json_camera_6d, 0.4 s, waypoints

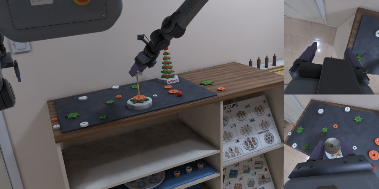R -26 -109 1301, -48 57 67, 62 -32 72, 53. L -599 -62 1240, -1 81 58, 93 -21 31, 94. Base. Camera 513, -10 -94 -34
{"right": {"position": [-0.026, -0.109, 1.301], "rotation": [-0.619, -0.760, 0.197, 0.619, -0.318, 0.719], "gripper": 0.053}, "left": {"position": [-0.599, -0.062, 1.240], "rotation": [-0.377, -0.545, 0.749, 0.926, -0.209, 0.314], "gripper": 0.094}, "base": [0.000, 0.000, 0.000]}

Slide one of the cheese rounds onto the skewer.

{"right": {"position": [-0.019, -0.031, 1.329], "rotation": [-0.620, -0.760, 0.197, 0.619, -0.319, 0.717], "gripper": 0.050}, "left": {"position": [-0.599, -0.062, 1.240], "rotation": [-0.377, -0.545, 0.749, 0.926, -0.210, 0.314], "gripper": 0.094}, "base": [0.000, 0.000, 0.000]}
